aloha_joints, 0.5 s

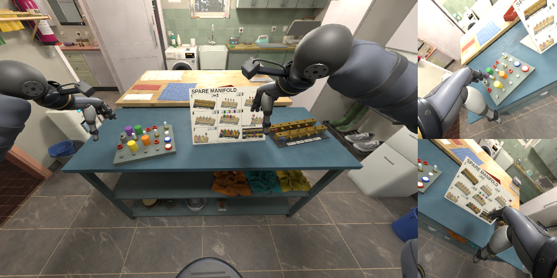R joints 103 50 -72 121 76 -97 68, 477 -170 328, 0 0 -100, 100 0 0, 96, tips 15 -12 123, 21 106 124, 4 106 125, -13 107 122, -28 104 102. L joints 58 60 -26 111 63 -97 31, 524 346 276, 0 0 -100, -100 0 0, 96, tips 15 12 123, 21 -106 124, 4 -106 125, -12 -107 122, -28 -104 102. Torso joints 716. Base. Head -2 43. Camera 127 -3 573, 73 -2 -68, -3 -100 0
[1.009, 1.051, -0.459, 1.937, 1.101, -1.699, 0.548, 1.00, 0.015, 0.012, 0.123, 0.021, -0.106, 0.124, 0.004, -0.106, 0.125, -0.012, -0.107, 0.122, -0.028, -0.104, 0.102, 1.797, 0.865, -1.256, 2.110, 1.334, -1.697, 1.187, 1.00, 0.015, -0.012, 0.123, 0.021, 0.106, 0.124, 0.004, 0.106, 0.125, -0.013, 0.107, 0.122, -0.028, 0.104, 0.102, 0.716, 0.000, 0.000, 0.000, -0.033, 0.754]

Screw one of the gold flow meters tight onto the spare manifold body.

[1.008, 1.051, -0.459, 1.938, 1.102, -1.699, 0.548, 1.00, 0.015, 0.012, 0.123, 0.021, -0.106, 0.124, 0.004, -0.106, 0.125, -0.012, -0.107, 0.122, -0.028, -0.104, 0.102, 1.797, 0.865, -1.256, 2.110, 1.334, -1.697, 1.188, 1.00, 0.015, -0.012, 0.123, 0.021, 0.106, 0.124, 0.004, 0.106, 0.125, -0.013, 0.107, 0.122, -0.028, 0.104, 0.102, 0.716, 0.108, 0.000, 0.000, -0.033, 0.754]
